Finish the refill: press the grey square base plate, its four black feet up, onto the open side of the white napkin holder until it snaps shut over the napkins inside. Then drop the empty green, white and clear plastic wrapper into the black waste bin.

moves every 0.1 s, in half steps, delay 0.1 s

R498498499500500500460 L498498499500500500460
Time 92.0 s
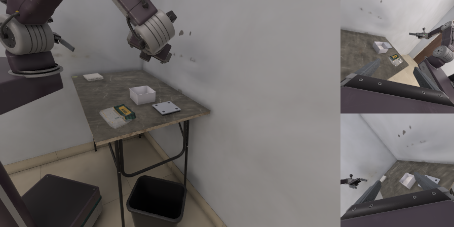C529 R480532414484531594591542501110e442474369 L359544493582535454467464413110e301483473

R499498504497496492460 L507498498508504501460
R501498509490490481460 L521496495520512504460
R505498515485484468460 L538492491531522508460
R507500520479480460460 L550492488541528510460
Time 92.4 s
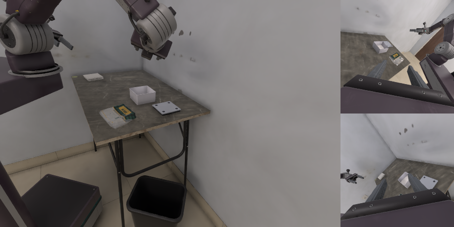C529 R480532416483539590595530505044e441472372 L363543492576543452460474412056e306480471

R506500524476474456460 L558490484548532508460
R506498524477470454470 L560490483551534507470
R508496524476470452500 L562490484553534508500
R508496524477468450500 L562488484554536506500
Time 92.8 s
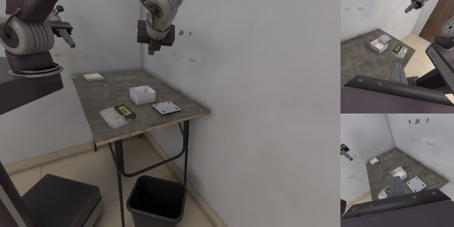C529 R482532421481557580598503520000e438468378 L375542489563563454442499418000e314475465

R506496524478466453500 L562488484552536504500
R508496524478466453500 L562488484552536504500
R509494525480466453500 L565486483553536502500
R510494523479464455500 L567482483552536499500
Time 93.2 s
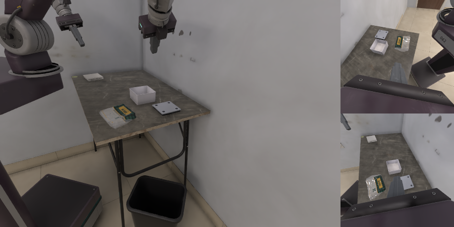C529 R484532426487575565585475546000e433462385 L389540486549581467422524442000e323469456

R509492521479464455500 L566482485552536499500
R511490522479462455500 L566480485552536499500
R510488523478462457500 L566478485551536496500
R513486522478462457500 L571476485552538495500
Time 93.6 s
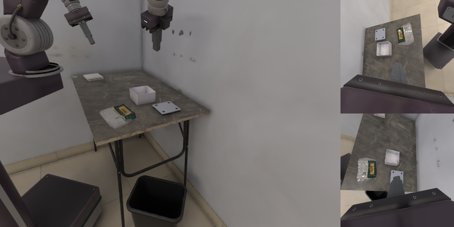C529 R487530432499587549554459574000e425457393 L406536482543590490410541482000e332465444

R515486523478460457500 L571474485552538495500
R515484523480460458500 L571472485552536493500
R515482523480460458500 L571470483550536492500
R515482523480460458500 L572468481550538492500
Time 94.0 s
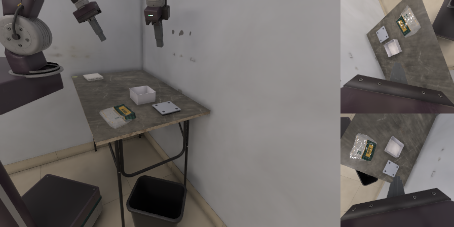C529 R491528437515592537515460591000e419455396 L421530479546588512413543524000e337464436

R516480526480458458500 L574466482550538492500
R517478528479458460500 L574466482550538492500
R517478528479460461500 L571468479550536492500
R516478526481462462500 L567468477549536491500
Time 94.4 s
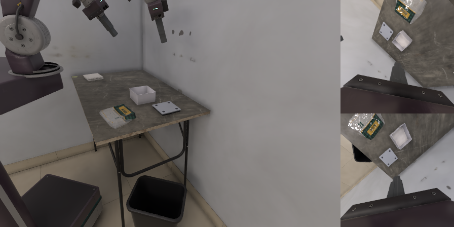C529 R495524443532590531477476594000e414453399 L438523476556578529427530561000e341465430

R512480524482466465500 L558472478542532491500
R511482522484470470500 L549476481537528493500
R508484518488476476500 L538482485530522495500
R505488515490480481500 L530488488523518496500
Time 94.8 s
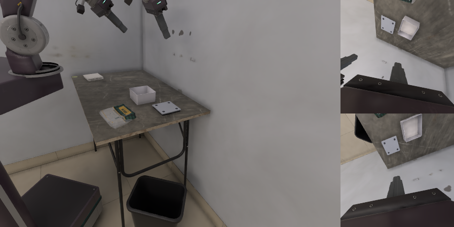C529 R497520447544585529454493589000e411452399 L448518472565567536441514580000e343465427

R503492510494488489500 L518492492514512497500
L506494496
hold
R496498499500500500500 L496498500501500498500
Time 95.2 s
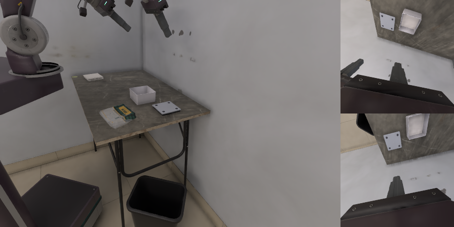C529 R498519449547583529447500585000e410452400 L452517470568563536447508585000e345466426

hold
hold
R497498501 L498500499
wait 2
R498502499 L496502499
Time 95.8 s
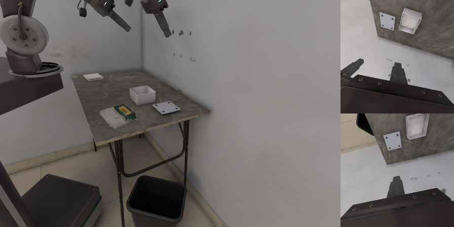C529 R498519449547583529447500585000e410452400 L452517470569563537448508585000e345466426

R498512499e500514500 L496512499e502516501
R498522499e500526500 L498520499e502528501
R498528499e500534500 L498530499e502536501
R498534499e500538500 L497536501e502540501
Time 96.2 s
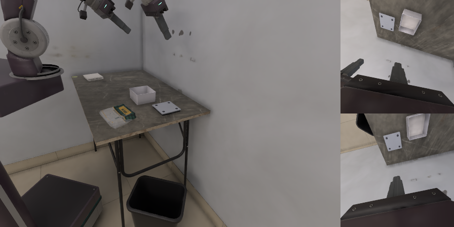C529 R498523449547583529447500585000e410456400 L452521470569563537447508585000e345471426

R496544499e500542500 L496544500e502544501
R496552499e502544501 L496552499e502546501
R498548499e502544501 L498550499e504546500
R498546499e502544501 L498546499e504546501
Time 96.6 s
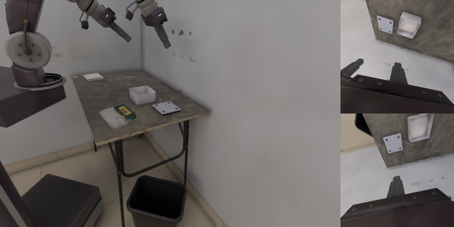C529 R498532449547583529447500585000e410463400 L452530470569563537447508585000e345477426

R497542501e502544501 L498540499e502544501
R496540500e502542501 L496540499e502544501
R496538499e500542500 L496538499e502544501
R498540499e500542500 L498540499e502544501
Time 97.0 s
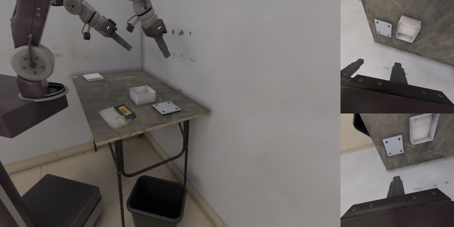C529 R498543449547583529447500585000e410475400 L452541470569563537447508585000e345489426

R498538499e502542501 L498538499e502544501
R498540499e502542501 L498540499e502544501
R498538499e500542500 L498540499e502544501
R498540499e502542501 L498542499e502544501
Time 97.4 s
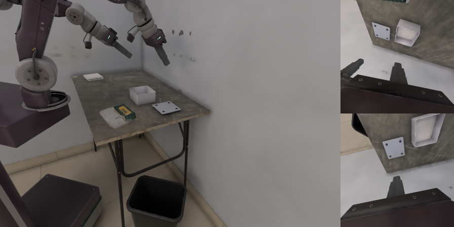C529 R498552449547583529447500585000e410484400 L452550470569563537447508585000e345498426

R498540499e500542500 L497540501e502544501
R498542499e500542500 L496540500e502544501
R497540501e500542500 L496538499e500544500
R496540500e500542500 L498540499e503544499
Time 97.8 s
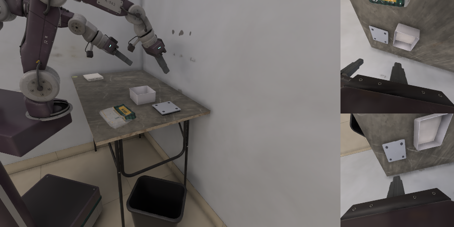C529 R498560449547583529447500585000e410491400 L452558470569563537448508585000e345505426

R496540499e500542500 L498542499e502544501
R498540499e500542500 L498542499e502544501
R498538499e502542501 L498540499e502544501
R498538499e500542500 L498538499e502544501
